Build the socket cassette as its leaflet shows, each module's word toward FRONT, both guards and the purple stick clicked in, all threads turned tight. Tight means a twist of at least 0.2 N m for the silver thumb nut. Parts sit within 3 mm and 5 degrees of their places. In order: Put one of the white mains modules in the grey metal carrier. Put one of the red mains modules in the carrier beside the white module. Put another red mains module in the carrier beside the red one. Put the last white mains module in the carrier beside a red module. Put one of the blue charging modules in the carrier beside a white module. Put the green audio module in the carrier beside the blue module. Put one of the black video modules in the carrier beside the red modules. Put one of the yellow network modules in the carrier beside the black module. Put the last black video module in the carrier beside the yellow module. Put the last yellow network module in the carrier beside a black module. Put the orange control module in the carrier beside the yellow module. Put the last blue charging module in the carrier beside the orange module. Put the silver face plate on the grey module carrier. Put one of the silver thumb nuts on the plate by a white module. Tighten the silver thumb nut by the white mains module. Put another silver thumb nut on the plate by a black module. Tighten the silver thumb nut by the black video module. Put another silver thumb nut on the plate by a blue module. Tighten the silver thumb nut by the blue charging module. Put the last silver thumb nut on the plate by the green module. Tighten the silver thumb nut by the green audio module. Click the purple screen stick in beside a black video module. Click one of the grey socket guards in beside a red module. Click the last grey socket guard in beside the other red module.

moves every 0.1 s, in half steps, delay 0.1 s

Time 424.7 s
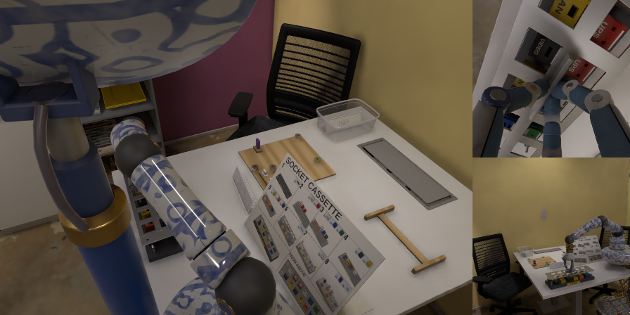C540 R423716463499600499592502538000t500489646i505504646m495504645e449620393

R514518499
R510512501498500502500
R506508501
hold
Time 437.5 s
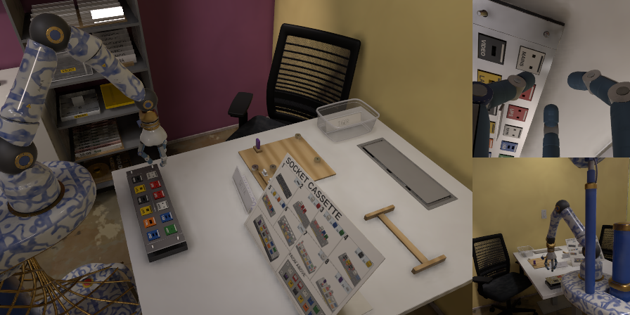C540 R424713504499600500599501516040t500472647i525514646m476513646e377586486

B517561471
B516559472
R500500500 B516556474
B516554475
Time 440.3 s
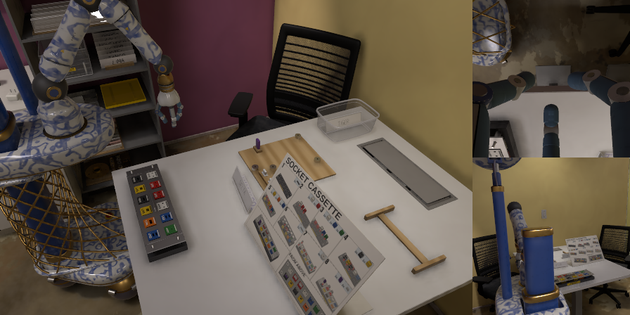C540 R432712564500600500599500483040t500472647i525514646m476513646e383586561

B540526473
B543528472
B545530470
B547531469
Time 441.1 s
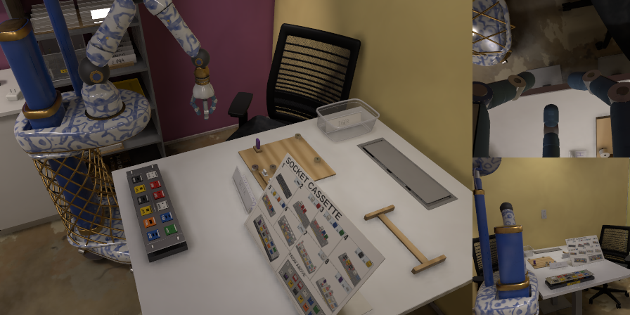C540 R467712578499600500594501466040t500472647i525514646m476513646e419586583

B544529471
B542528472
B539526474
B536523476
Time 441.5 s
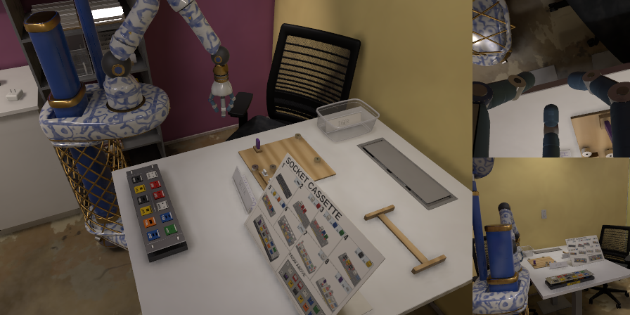C540 R485713582499600500591501458040t500472647i525514646m476513646e438586591

B532521479
B528519481
B523516484
B518512488
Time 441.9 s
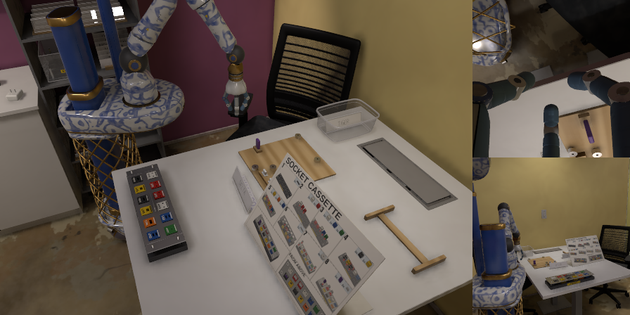C540 R499713584499600500588501453040t500472647i525514646m476513646e450586596

B513509491
B508505495
hold
hold
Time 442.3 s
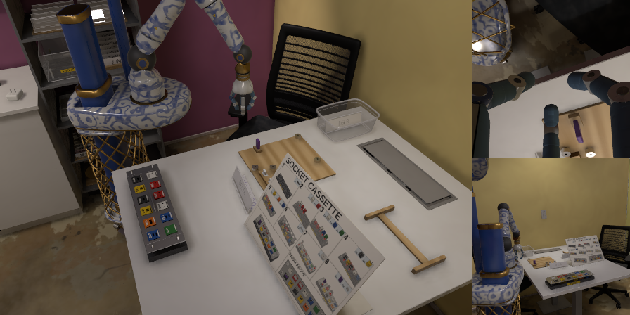C540 R503713585499600500587501451040t500472647i525514646m476513646e454586597

hold
hold
hold
hold
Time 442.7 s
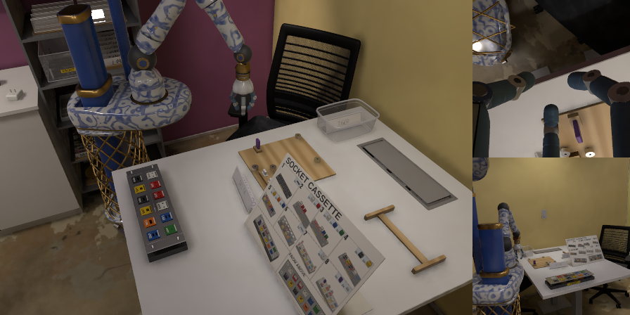C540 R503713584499600500587501451040t500472647i525514646m476513646e454586597

R505500486
R514502467
R526504440
R535504418
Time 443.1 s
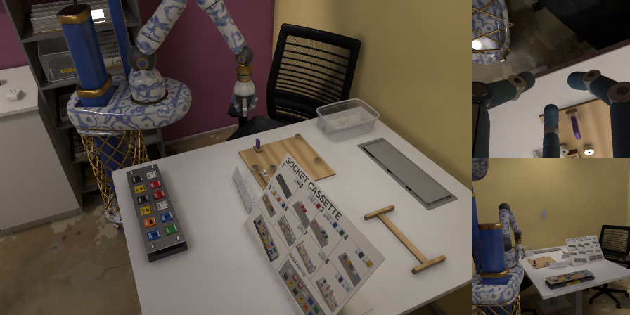C540 R506713578499600500587501451040t500472647i525514646m476513646e457587593

R544504397
R551506381
R552506375
R552506373
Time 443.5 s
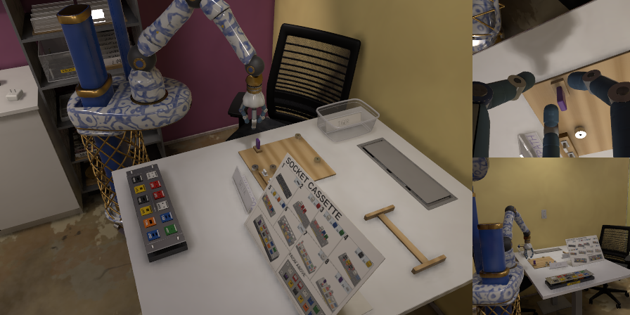C540 R517714553499600501587501451040t500472647i525514646m476513646e465595581

R552508375
R552510377
R549516385
R544522397498500496500
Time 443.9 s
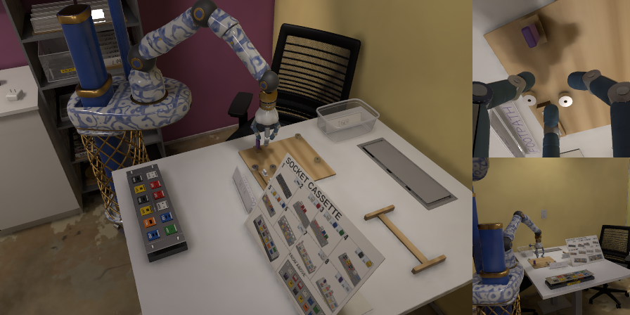C540 R527717527499600501587502451040t500472647i525514646m476513646e473608566

R535528422
R525532446
R514528473
R505520492
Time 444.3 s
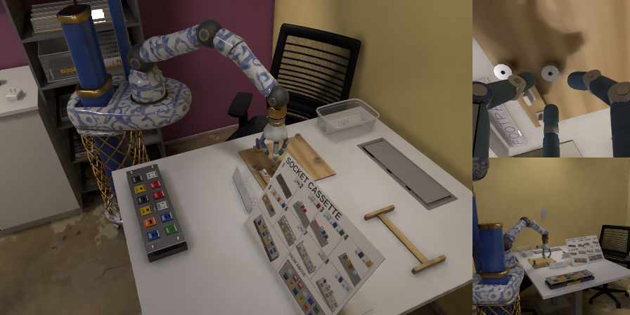C540 R533723515500600501587501451040t500472647i525514646m476513646e476620557

R502510498
R500504500
hold
hold
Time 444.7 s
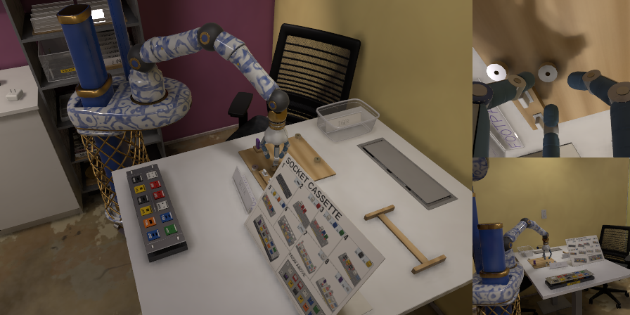C540 R533724515500600500587500451040t500472647i525514646m476513646e476621557

R498506500
R498512500
R496520500
R496526500
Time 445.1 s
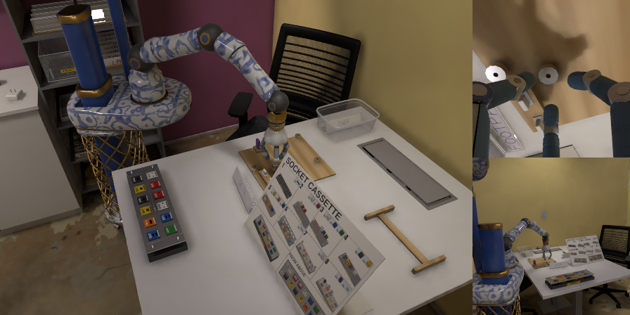C540 R533727515500600500587500451040t500472647i525514646m476513646e477622557

R496532500
R496532502
R498528502
R500522500
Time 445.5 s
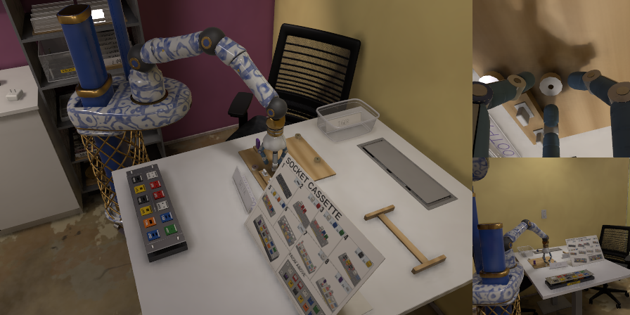C540 R532733515500600500587500451040t500472647i525514646m476513646e478625556

R500514500
R500508500
R500504500
hold
